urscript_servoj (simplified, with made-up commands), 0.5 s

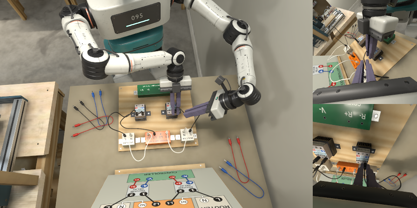R joints 104 -3 -109 94 -109 84 -62, 491 39 84, 53 -16 -83, 30 95 0, 10. L joints 81 27 -73 57 -59 90 66, 537 73 139, -26 -65 -71, -63 67 -39, 8. Torso joints 305. Base. Camera 779 -145 930, -38 13 -91, 36 93 -2
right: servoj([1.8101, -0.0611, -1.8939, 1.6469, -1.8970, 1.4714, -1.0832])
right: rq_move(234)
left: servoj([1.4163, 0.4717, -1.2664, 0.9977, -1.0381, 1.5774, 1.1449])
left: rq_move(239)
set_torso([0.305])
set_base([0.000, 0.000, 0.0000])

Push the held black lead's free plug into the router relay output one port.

right: servoj([1.8441, -0.0604, -1.8570, 1.6775, -1.8611, 1.5048, -1.0736])
right: rq_move(204)
left: servoj([1.5390, 0.4294, -1.2745, 0.7496, -1.0412, 1.7828, 1.0515])
left: rq_move(226)
set_base([0.000, 0.000, 0.0001])
